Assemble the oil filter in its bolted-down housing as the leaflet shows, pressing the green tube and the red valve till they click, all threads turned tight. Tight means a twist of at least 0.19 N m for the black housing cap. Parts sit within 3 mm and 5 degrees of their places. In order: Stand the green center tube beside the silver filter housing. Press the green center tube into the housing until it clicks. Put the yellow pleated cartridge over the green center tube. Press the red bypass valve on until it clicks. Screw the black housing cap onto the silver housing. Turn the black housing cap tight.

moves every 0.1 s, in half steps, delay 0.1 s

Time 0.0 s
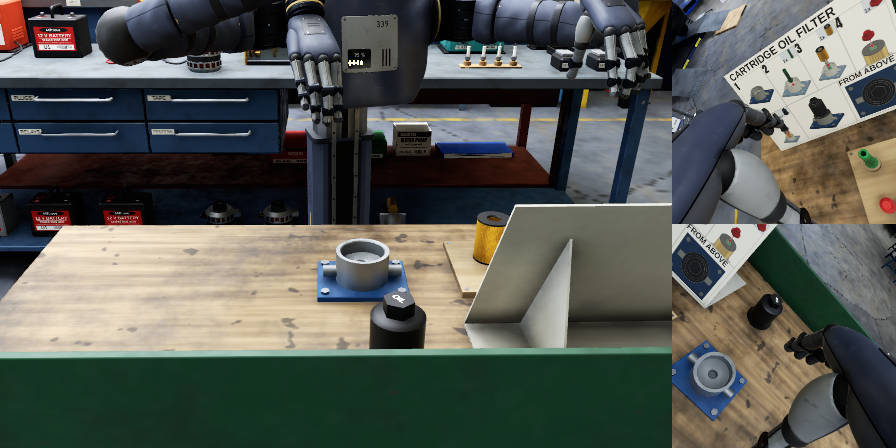C526 R497571492500600500527500404096t515488623i521606624m504606625r487607622l472604602e413550519 L601561493500600500473500596096t515512623i521394624m504394625r487393622l472396602e639553572

hold
B500500496
B500500484
B500500469
R494500500 L496500499 B500500454
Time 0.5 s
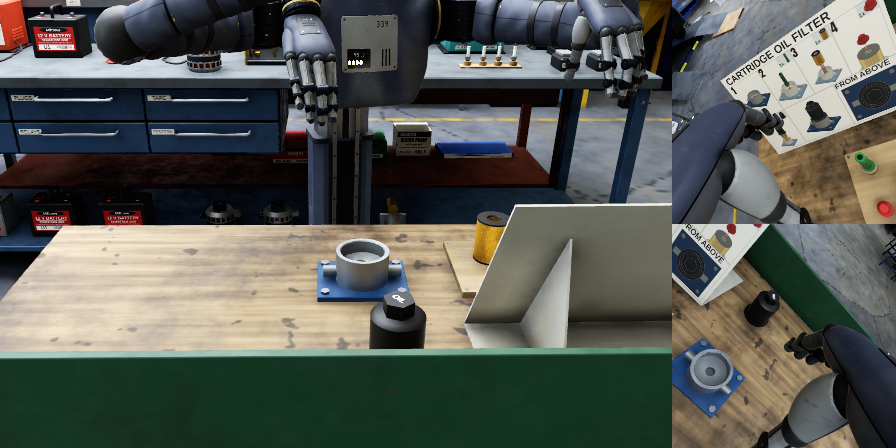C526 R494571492500600500524500403096t515488623i521606624m504606625r487607622l472604602e412550521 L598561491500600500476500597096t515512623i521394624m504394625r487393622l472396602e639553569

L493498499 B500500442
L493498499 B500500433
B500500429
R499500501 L500500500 B500500428
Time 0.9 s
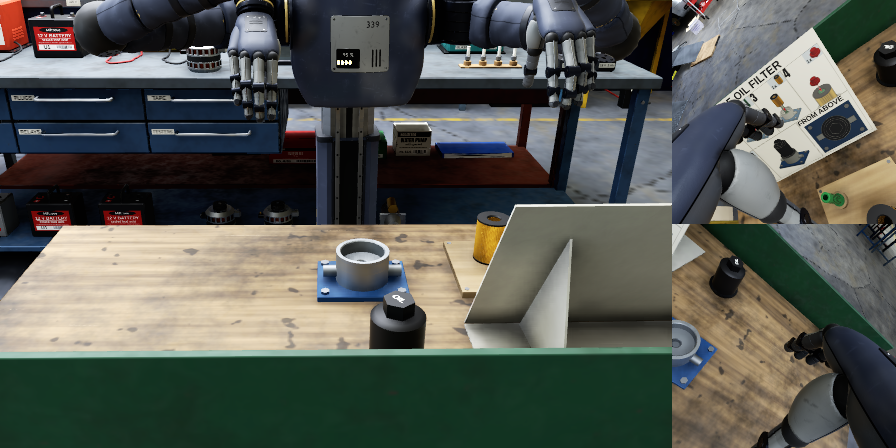C526 R471571497500600500506500400096t515488623i521606624m504606625r487607622l472604602e397550538 L573561477500600500494500600096t515512623i521394624m504394625r487393622l472396602e629553549

B500500430
B500500436
B500500446
B500500458
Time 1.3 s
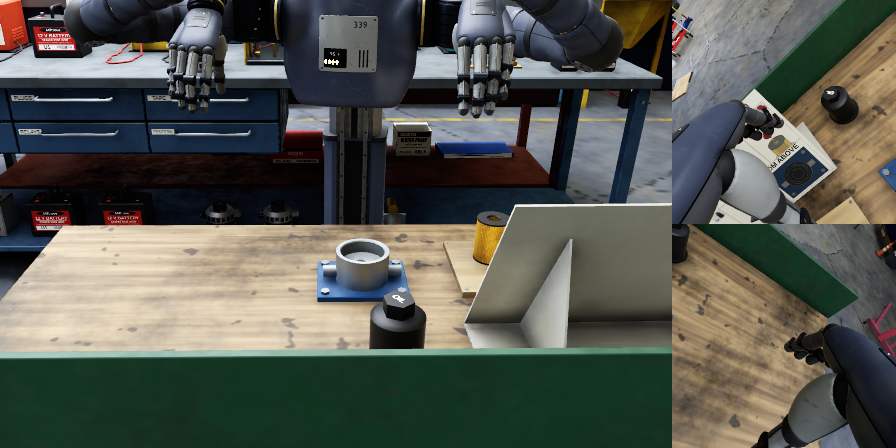C526 R445571509500600500485500401096t515488623i521606624m504606625r487607622l472604602e381550569 L541561467500600500515500599096t515512623i521394624m504394625r487393622l472396602e608553522

R504498498 L504500501 B500500472
B500500488
R505500497 L507500501
R504500498 L506500500
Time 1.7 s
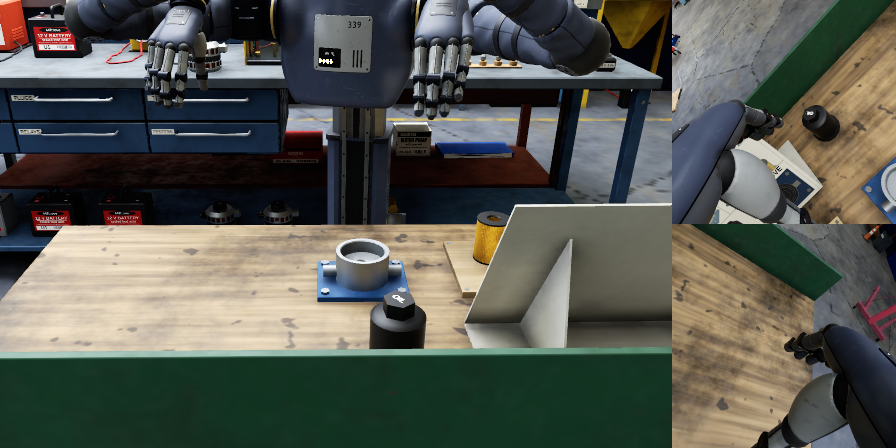C526 R440571513500600500479500402096t515488623i521606624m504606625r487607622l472604602e379550575 L533561466500600500521500598096t515512623i521394624m504394625r487393622l472396602e603553517

hold
hold
R499500501
hold
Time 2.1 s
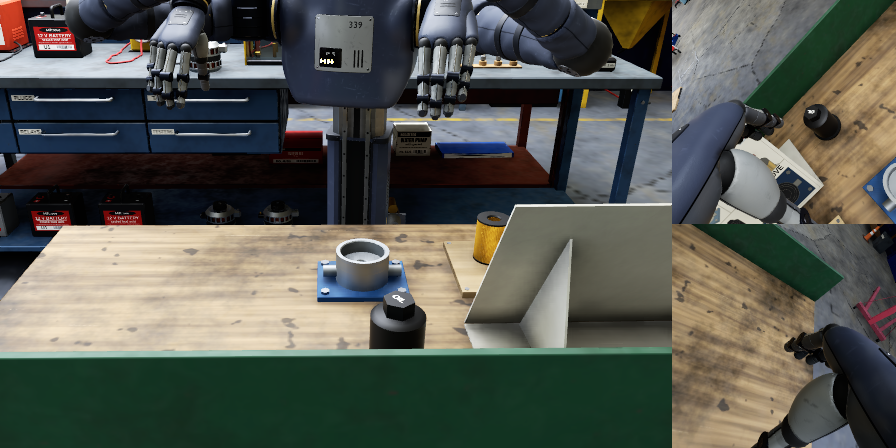C526 R440571512500600500480500402096t515488623i521606624m504606625r487607622l472604602e379550575 L534561466500600500520500598096t515512623i521394624m504394625r487393622l472396602e604553518

hold
L516512503t500497501i500503501m500503500r500503500l500502501
L532528507t500489501i500511501m500512500r500512500l500509504
L549544511499500501500t500488501i500511501m500512500r500512500l500508504
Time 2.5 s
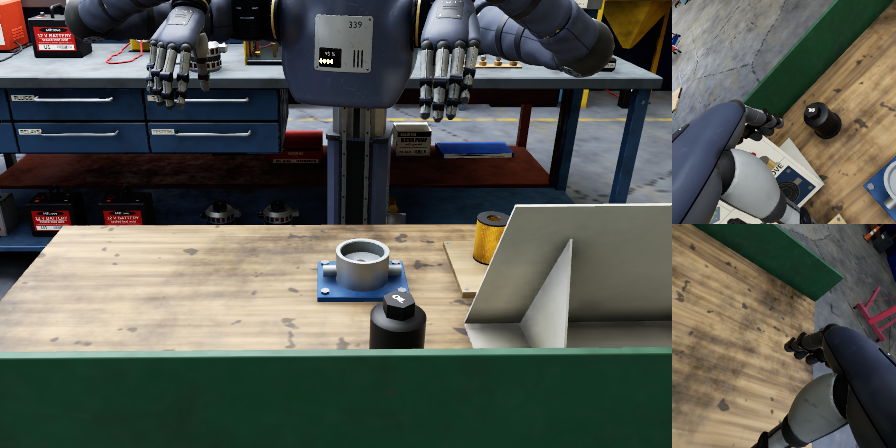C526 R440571512500600500480500402096t515488623i521606624m504606625r487607622l472604602e379550575 L537564466500600500520500598093t515508624i521400626m504399625r488398622l472399604e607554520

L563556516497500500500t500488500i500511500m500512500r500512500
L575566518497500500500t500489501i500505501m500503500r500505500l501504502
L580572518t500498500i500502500m500502500l501505502
L583574518499500501500t500490500i500504500m500503500r500501500
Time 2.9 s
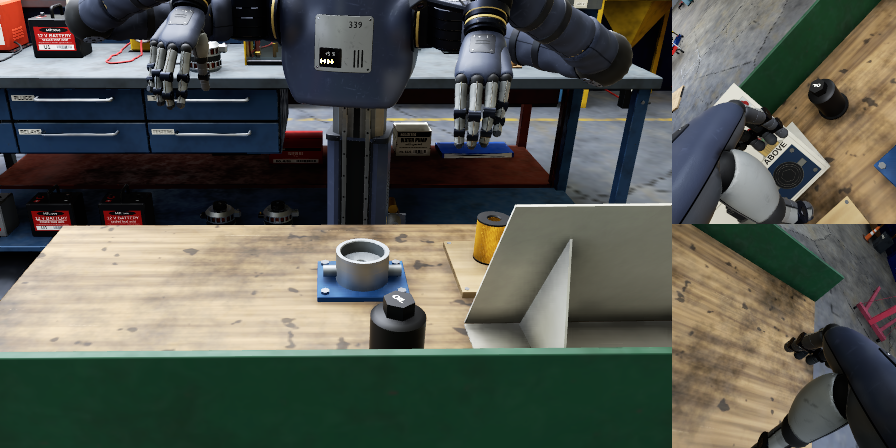C526 R441571512500600500480500402096t515488623i521606624m504606625r487607622l472604602e379550575 L552577470500600498520502598070t515494625i521409626m504408625r488409622l473407608e622561533

L585574519497500500500t501476497i500512499m500508499l500502501
L583574520497500500500t500500499i500499500m500501500
L583574520497500500500t500511500i500496500r500501500
L582574519497500500500
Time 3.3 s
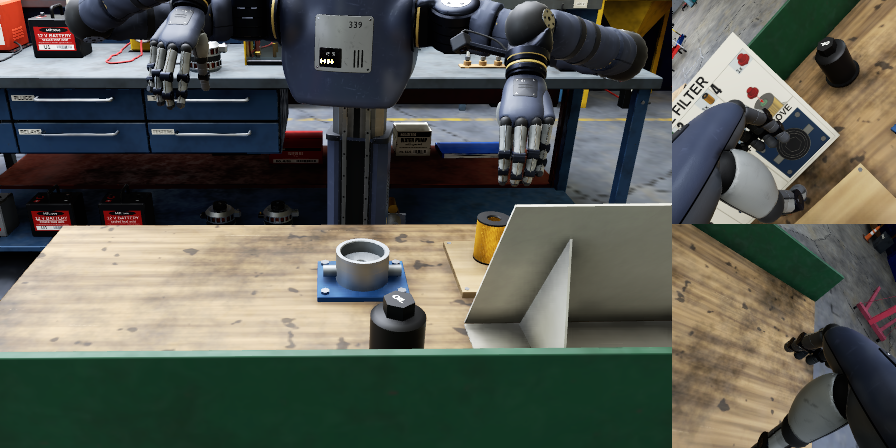C526 R440571512500600500480500402096t515488623i521606624m504606625r487607622l472604602e379550575 L570593474499600496520504598062t515489624i521412626m504411625r488410622l473409608e636561552

L580572518
L572564515499500501500
L559552512
L542538510497500500500
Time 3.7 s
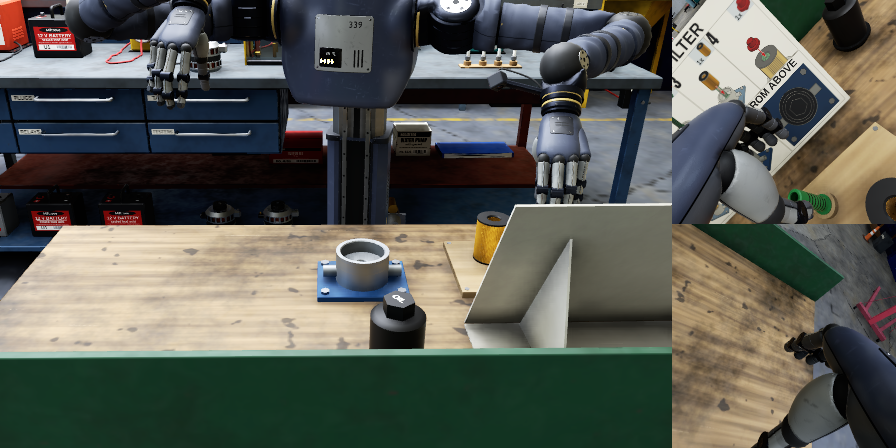C526 R441571512500600500480500402096t515488623i521606624m504606625r487607622l472604602e379550575 L584606477499600495521505598070t515495625i521411626m504410625r488410622l473409608e641556564

L526524507
L513512503
hold
hold
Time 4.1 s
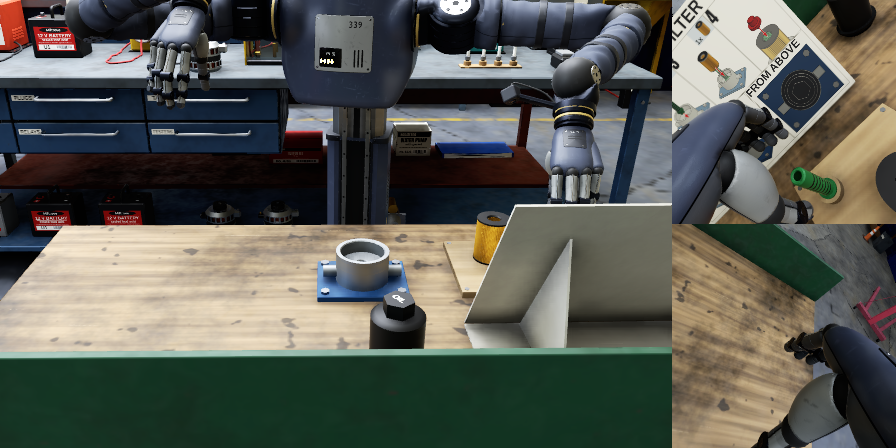C526 R440571512500600500480500402096t515488623i521606624m504606625r487607622l472604602e379550575 L589611478499600494521506598070t515495625i521411626m504410625r488410622l473409608e643553569

hold
L500512500t500492500i500506500m500508500r500508500l500508501
L500526503t500488500i500510500m500512500r500512500l500512501
L502532504t500489500i500510500m500512500r500512500l500511500
L501530501t500490500i500511500m500512500r500512500l500510499
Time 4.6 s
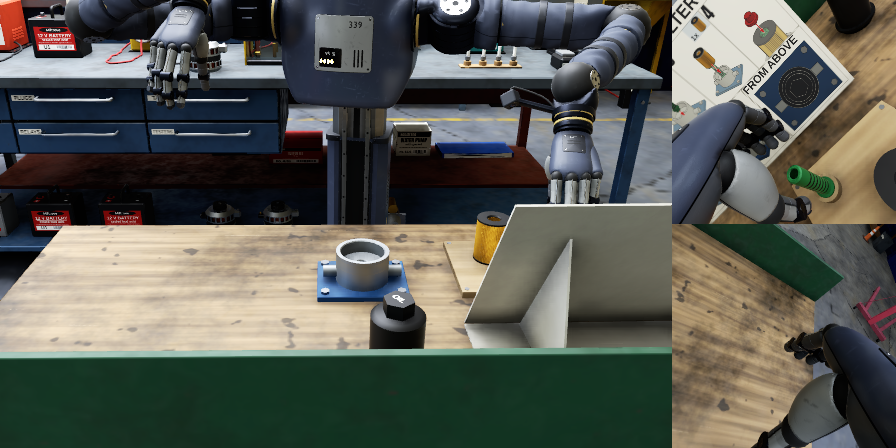C526 R440571512500600500480500402096t515488623i521606624m504606625r487607622l472604602e379550575 L589614478499600494521506598052t515487625i521419626m504420625r488420622l473419610e642553569

L500522500t500491500i500513500m500512500r500512500l500510500
L500514500t500491500i500514500m500512500r500512500l500512500
Lt500490500i500514500m500512500r500512500l500512500
Lt500489500i500507500m500506500r500505500l500505500
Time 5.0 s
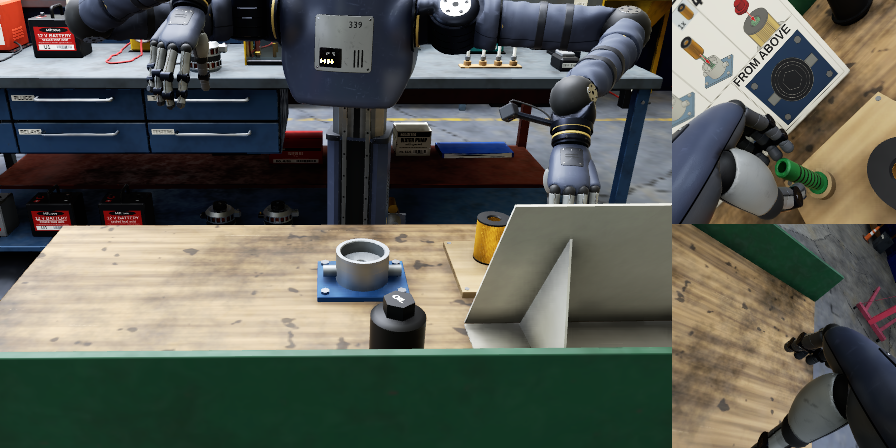C526 R440571512500600500480500402096t515488623i521606624m504606625r487607622l472604602e379550575 L590618478499600494521506598026t515476625i521434626m504435626r488435622l473433609e642554568

Lt500489500i500506500m500506500r500506500l500505500
Lt500495498i500506498m500503499r500508500l500507500
Lt501485494i499513495m500506497
Lt502475489i499517493m500508496
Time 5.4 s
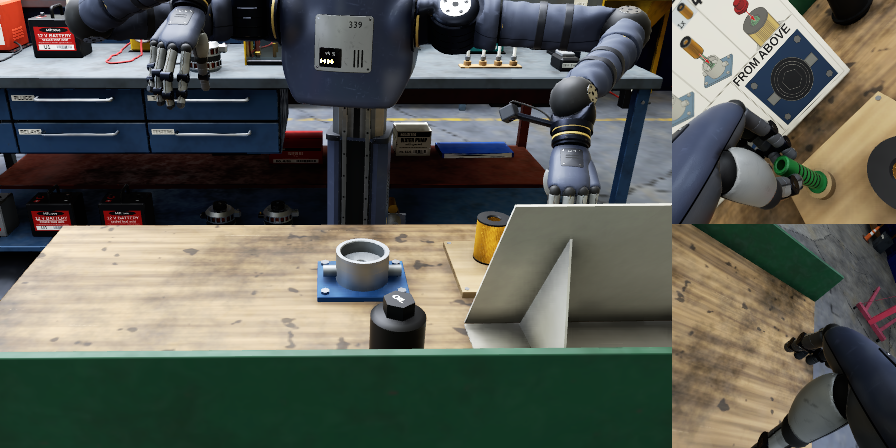C526 R440571512500600500480500402096t515488623i521606624m504606625r487607622l472604602e379550575 L590618478499600494521506598014t515469625i521440626m504440626r488442622l472440609e642554568

Lt503474489
L500498500t503473489i499516494
L500482500i499517493
L499464501t503474489m501508497
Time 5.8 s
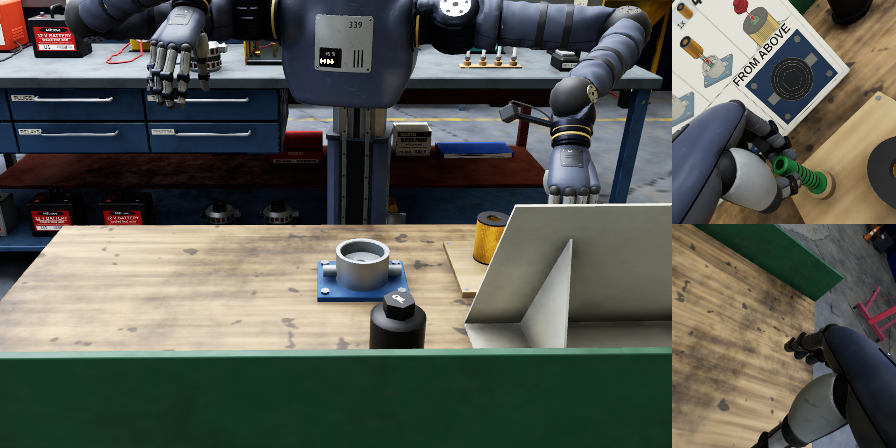C526 R440571512500600500480500402096t515488623i521606624m504606625r487607622l472604602e379550575 L590618478499600494521506598011t515467624i521441626m503441625r488447622l472444609e642554568

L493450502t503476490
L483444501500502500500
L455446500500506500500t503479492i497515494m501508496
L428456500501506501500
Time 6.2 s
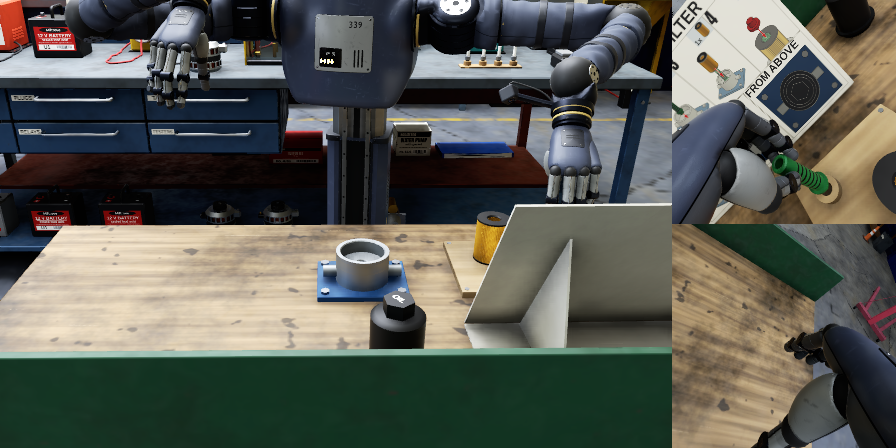C526 R440571512500600500480500402096t515488623i521606624m504606625r487607622l472604602e379550575 L587607478499600493522507597010t515466623i523442626m504440626r488447622l472444609e642553567

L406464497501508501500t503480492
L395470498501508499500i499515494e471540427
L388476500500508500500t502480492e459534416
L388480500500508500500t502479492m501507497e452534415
